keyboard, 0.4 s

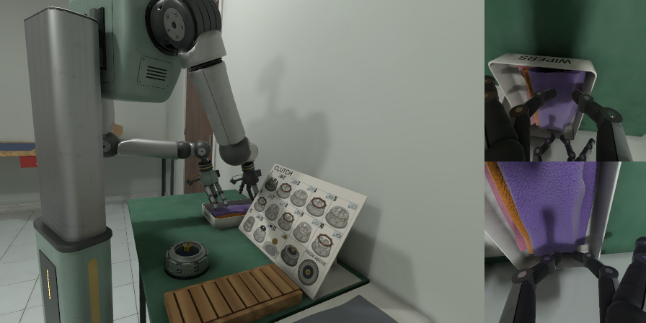R 83 393 1107, 25 96 9, -42 2 91, 13, tips 0 -14 144, 23 102 129, 0 17 146, -23 102 129. L -103 389 1029, 23 97 5, -44 6 89, 23, tips 0 19 145, 23 -102 129, 0 -21 146, -23 -102 130. Base. Camera 458, 1 19 98, 100 -7 0

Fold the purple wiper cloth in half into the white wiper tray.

R> z13 thumb 0 -2 0 middle 0 6 0
